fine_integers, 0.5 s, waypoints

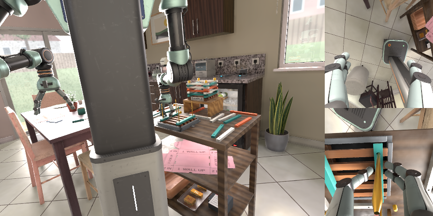R 409 -268 47, 0 -1 -100, 85 53 0, 25, tips 0 -22 146, 12 21 147, -12 21 147. L 260 300 221, 0 0 -100, 0 -100 0, 126, tips 0 75 145, 12 -74 147, -12 -74 147. Base. Camera -626 -9 385, 94 -21 -26, -24 -97 -9
40853,-26790,4706,15247,27416,-97,2541,0,-2173,14564,1152,2078,14669,-1151,2080,14684,25969,30010,22073,-31414,-26,49,12610,0,7514,14545,1151,-7409,14653,-1151,-7409,14653,0,0,0

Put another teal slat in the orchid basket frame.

38910,-28469,9129,15247,27416,-98,2561,0,-2141,14562,1151,2075,14673,-1152,2075,14681,25976,30012,22074,-31404,-25,33,12610,0,7516,14544,1152,-7410,14652,-1151,-7410,14652,-1,-1,0
